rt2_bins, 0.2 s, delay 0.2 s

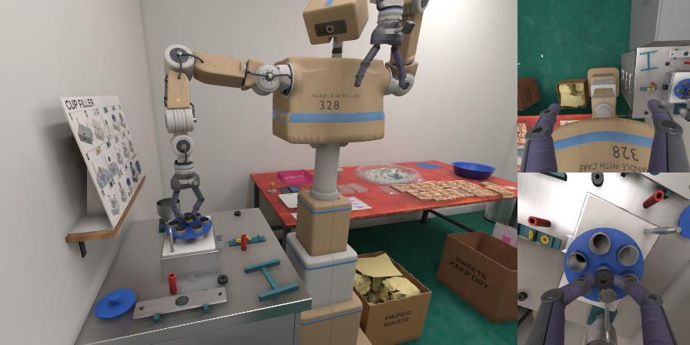R 138 -582 1024, 0 0 -100, 35 -94 0, 22, tips 0 -19 146, 0 19 146. L 283 -15 1440, 0 0 -100, 0 -100 0, 126, tips 0 75 146, 0 -74 147. Base. Camera 941 -549 1409, -92 24 -30, 25 97 0

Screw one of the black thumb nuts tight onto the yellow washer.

0 128 128 128 128 128 201 200 128 123 129 128 135 129 128 128 128 128 128 128 0 128 128 128 128 128 128 128 128 128
